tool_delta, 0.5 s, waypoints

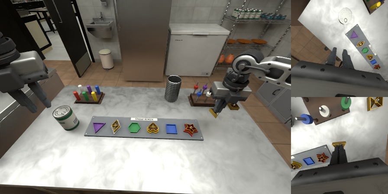R 301 368 322, 0 100 0, 99 0 -13, 3. L -272 219 206, 0 100 0, 83 0 55, 20. Base. Head 3 43. Camera 451, 0 68 73, 100 0 0

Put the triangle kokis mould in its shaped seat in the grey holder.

R500501500500500500497 L499501500500500500500 B500500621
